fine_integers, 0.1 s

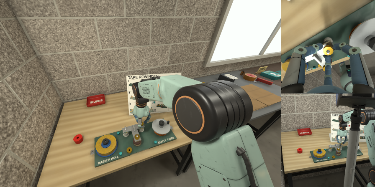R 511 173 74, 0 0 -100, -69 -72 0, 34, tips 0 -25 147, 21 13 146, -22 12 147. Base. Camera 65 205 619, 81 -5 -58, -6 -100 0
51056,17343,7424,29134,-11718,-66,3434,0,-2535,14677,2134,1295,14611,-2191,1244,14667,0,0,0

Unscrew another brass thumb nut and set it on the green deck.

51052,17333,7427,27546,-14917,-16,3441,0,-2473,14631,2096,1267,14604,-2199,1259,14664,-8,-5,0
